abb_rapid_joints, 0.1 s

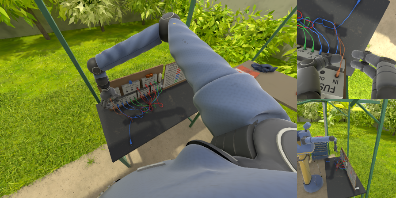R joints 99 16 -112 103 -68 2 63, 707 39 264, 3 2 -100, -39 92 0, 25, tips 0 -24 159, 15 23 160, -15 23 160. Torso joints 921. Base. Head -23 49. Camera 130 -35 913, 60 -26 -76, -40 -92 0
MoveAbsJ [98.9,16.0,-112.4,103.5,-67.8,1.9,63.4], vmax, fine, tool0;
g_MoveTo 24.7;
Set_thumb [0.0,-24.2,158.9];
Set_index [15.2,23.0,160.2];
Set_middle [-15.2,22.8,160.2];
Set_torso [920.6];
Set_base [0.0,0.0,0.0];
Set_head [-23.3,48.8];

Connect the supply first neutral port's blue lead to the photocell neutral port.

MoveAbsJ [99.9,16.7,-113.7,108.7,-66.5,1.2,47.4], vmax, fine, tool0;
Set_thumb [0.0,-24.1,158.9];
Set_index [15.2,22.7,160.6];
Set_middle [-15.2,23.6,160.0];
Set_base [0.1,0.0,0.0];
